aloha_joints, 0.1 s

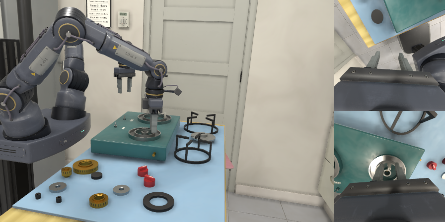R joints -13 48 12 78 -30 66 15, 534 -52 965, 0 0 -100, 37 -93 0, 32. L joints -24 -13 -34 125 -30 66 -25, 277 330 1030, 0 0 -100, -47 -88 0, 54. Torso joints 531. Base. Camera 763 -989 1274, -18 95 -24, 98 20 5
[-0.413, -0.227, -0.587, 2.176, -0.520, 1.146, -0.443, 0.49, -0.235, 0.839, 0.204, 1.354, -0.524, 1.154, 0.266, 0.29, 0.531, 0.000, 0.000, 0.000]

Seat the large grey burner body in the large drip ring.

[-0.430, -0.160, -0.584, 2.136, -0.480, 1.123, -0.439, 0.49, -0.237, 0.804, 0.209, 1.355, -0.513, 1.187, 0.256, 0.42, 0.531, 0.000, 0.000, 0.000]
